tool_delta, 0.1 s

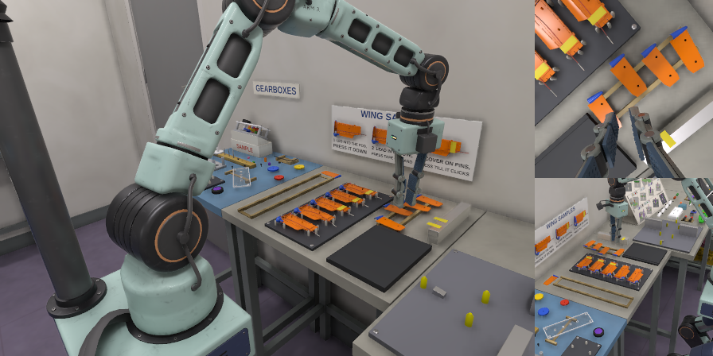R 292 357 698, -2 100 7, 97 0 25, 19. Base. Camera 423, -3 38 92, 100 7 0

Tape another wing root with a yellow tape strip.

R486515498501501483500 B500500500
